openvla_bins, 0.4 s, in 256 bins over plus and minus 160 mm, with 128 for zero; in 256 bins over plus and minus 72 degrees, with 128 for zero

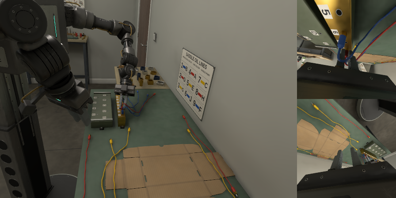R -187 57 542, 12 67 73, -87 -28 40, 26. L -141 42 1042, -10 94 -33, 99 10 -2, 11. Base. Camera 1496, 9 -89 -44

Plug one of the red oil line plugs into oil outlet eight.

128 128 128 128 128 128 60 129 130 128 127 128 128 0 128 128 128
